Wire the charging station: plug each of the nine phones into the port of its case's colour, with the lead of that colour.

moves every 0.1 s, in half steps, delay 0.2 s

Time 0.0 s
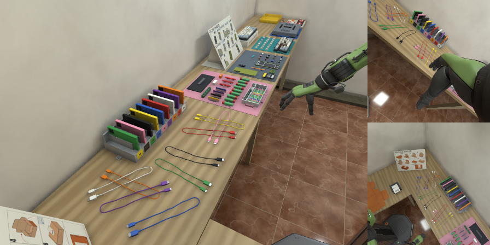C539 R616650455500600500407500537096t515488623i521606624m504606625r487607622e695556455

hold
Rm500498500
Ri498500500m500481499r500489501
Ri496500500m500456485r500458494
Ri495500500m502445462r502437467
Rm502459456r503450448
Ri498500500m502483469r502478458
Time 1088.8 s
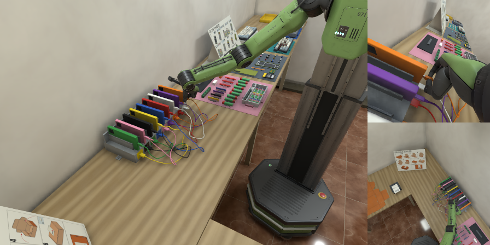C539 R498676517480598509549502587000t517537606i519556607m507545563r490543556e563614513

R493500504t503514492i503487493
Rt503516491i502486491
Rt504517489i502484489
Rt505518489i504483488
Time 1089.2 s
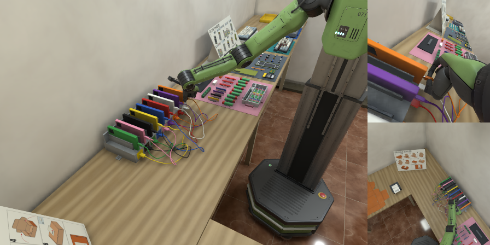C539 R498676518480598508549502587000t516538606i519556608m507545563r490543556e563614513

hold
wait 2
R496502500499502503500
R496502500500504504500
R496502500500506504500
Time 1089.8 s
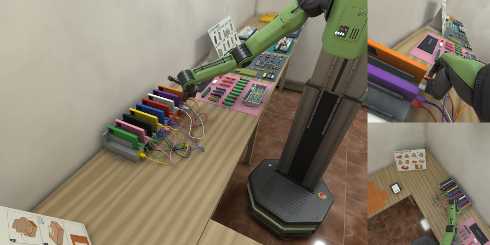C539 R498676518480598508549502587000t516538606i519556608m507545563r490543556e563614513

R496502500500508504500
R496502500500506504500
R494502501500504504500
hold
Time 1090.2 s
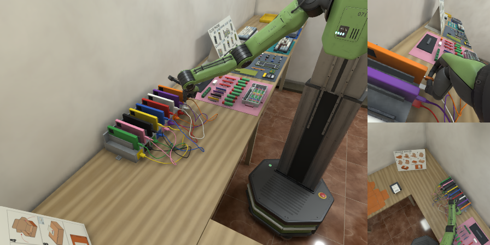C539 R498676518477597510553504585000t516538606i519556608m507545563r490543556e563614513

R494502501498502501500
hold
hold
hold
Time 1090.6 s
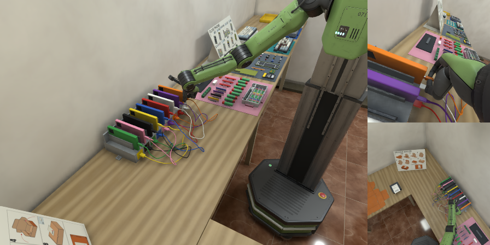C539 R498676518476597510554504584000t516538606i519556608m507545563r490543556e563614513

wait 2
R496500500499500498500
R494500501
R493500500498500497500
hold
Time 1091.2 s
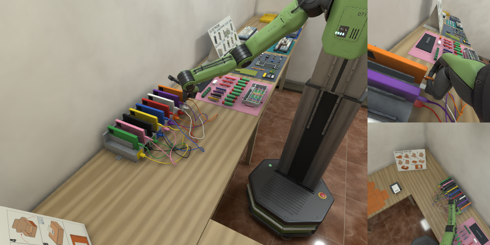C539 R497676518477597510554504584000t516538606i519556608m507545563r490543556e563613512

hold
R492500502
Rt506518489i504483487
hold
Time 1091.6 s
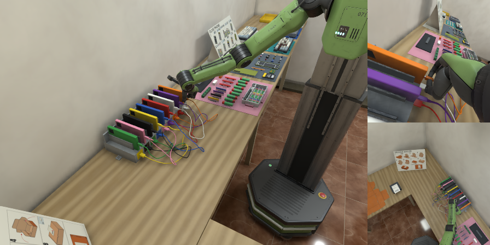C539 R497676517478597510554504584000t516538606i519556608m507545563r490543556e562613512

hold
hold
hold
hold
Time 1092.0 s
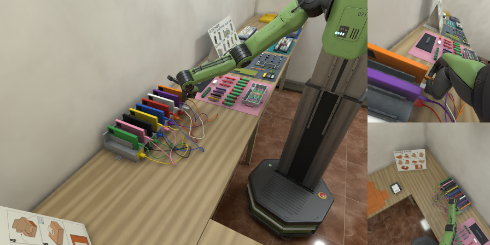C539 R497676517478597510554504584000t517538606i519555607m507545563r490543556e562613511

hold
Rt505519488i504483487
hold
R493500504
R491498505
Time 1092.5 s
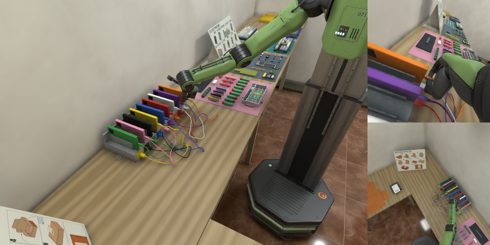C539 R497676517478597510554504584000t517538606i519555607m507545563r490543556e562613511

hold
R490498506
R490500506497502499500
hold
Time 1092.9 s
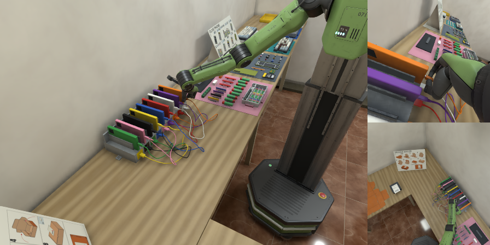C539 R497676517478597509554504584000t517538606i519555607m507545563r490543556e562613511

hold
hold
hold
hold
hold
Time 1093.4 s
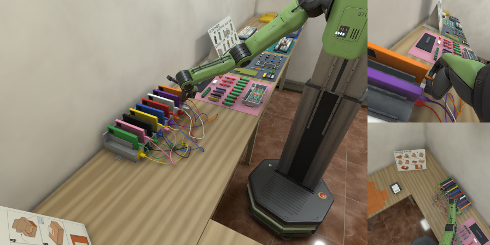C539 R497676518479597509555504584000t517538606i519555607m507545563r490543556e561612511

hold
R491498505498498501500
R492498507500496500500
hold
R492498507500498500500
hold
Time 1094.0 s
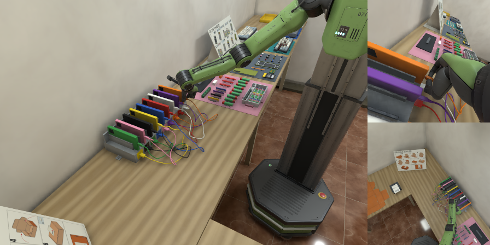C539 R497676518479597509553504585000t517537606i519555607m507545563r490543556e562612512

R492498507498498501500
hold
hold
R491498505
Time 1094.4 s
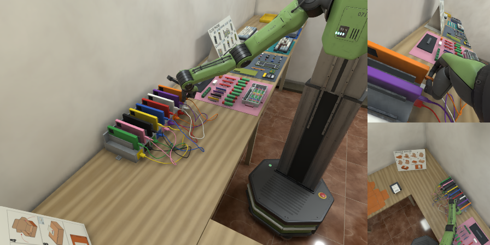C539 R497676518479597509552504585000t517537606i519555607m507545563r490543556e562613512

hold
hold
hold
hold
hold
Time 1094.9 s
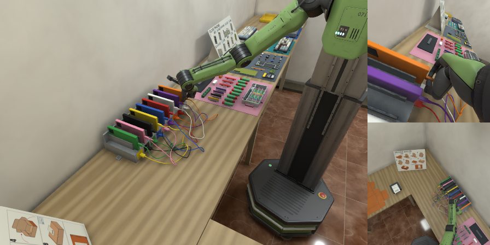C539 R497676518479597509552504586000t517537606i519555607m507545563r490543556e562613512

hold
hold
hold
hold
R498498501500500500500t504516491i503486490
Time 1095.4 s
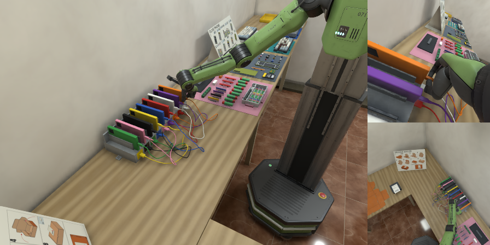C539 R497676518479597509552504586000t517537606i519555607m507545563r490543556e562613512

R502498499t502506497i501494497
Rt500499500i500501500
R503498498t500498500i500502500
R505494497500500500500t500497500i500504500
R506492494502500499500t500496501i499504500
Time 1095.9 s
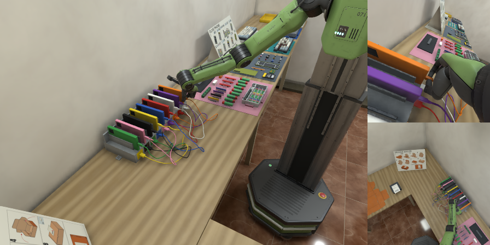C539 R497676518479597509552503586000t517536606i519556608m507545563r490543556e563613513

R510486494t500493501i499507500m500499505r500498504
R514478492503498501500t500495500m500498507r500499505
R516468491504494507500m500498508r500499506
R516464491504488511500m500500506r500499506
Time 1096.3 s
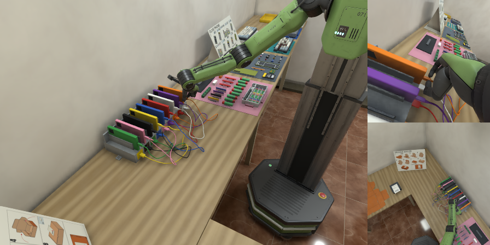C539 R499674517479597510552502586008t517530607i518562607m507544565r490542558e564615514

R516466491503480517500m500501504
R512470489500474521500r500499503
R516474484498472520500
R519476477497470518500m500500501r500500501
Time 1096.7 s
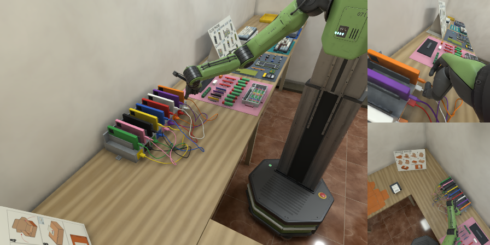C539 R501667515469594510542504591010t517529607i518564607m507544573r490541564e571619523

R525476467494470517500r500500501
R529476458491470517500
R533478446487470514500
R536478438485470511500
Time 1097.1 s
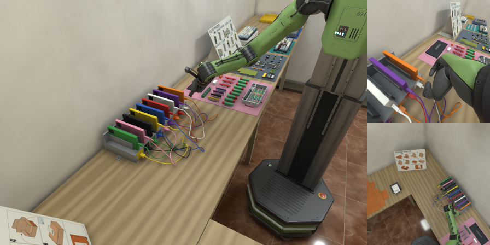C539 R505661509455589498520512597010t517529607i518564607m507544574r490540566e578621533

R535480433483474510500
R532480435482478508500
R530484444483480507500
R523486456487484505500
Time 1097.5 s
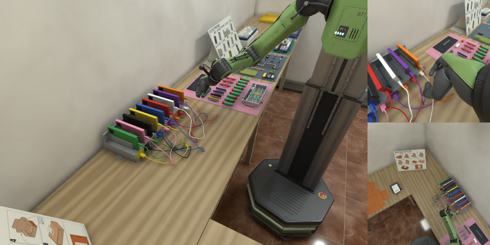C539 R512656496450584480499523597010t517529607i518564607m507544574r490540566e584624535

R513492474
R505496488
hold
R500500500500500500500
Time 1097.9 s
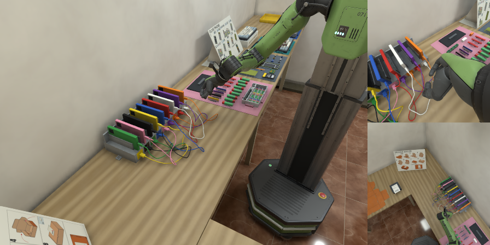C539 R516654488450581469490530595010t517529607i518564607m507544574r490540566e586626535

hold
B503500505
B507500514
B513500526
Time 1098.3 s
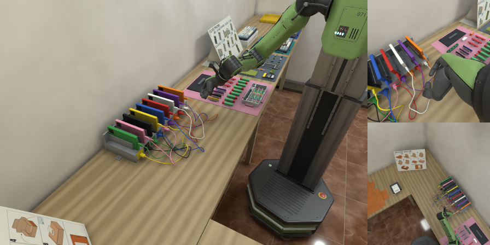C539 R516654488450581469490530595010t517529607i518564607m507544574r490540566e586626534

R497502495 B518501536
B524501546
B528501554
R501500497 B532502561
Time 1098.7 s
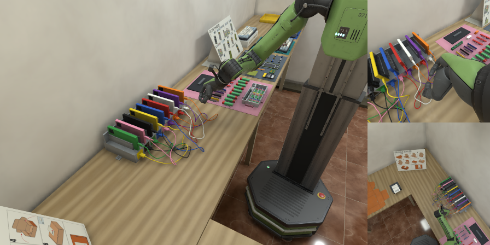C539 R512654472453581465482531594010t517529607i518564607m507544574r490540566e577626521

R501500497500498500500 B535502570
B538503575
B540503579
B542503581
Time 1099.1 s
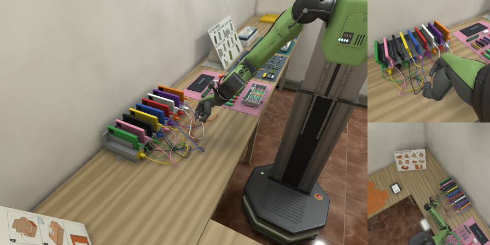C539 R510654433460581456465531588010t517529607i518564607m507544574r490540566e564626492

R502498498 B543503582
B543503583
B542504584
B540503580
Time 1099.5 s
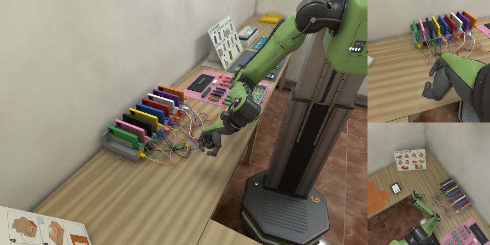C539 R516654384472581448445530578010t517529607i518564607m507544574r490540566e555626453

B538503574
B536503568
B533503564
B528502555
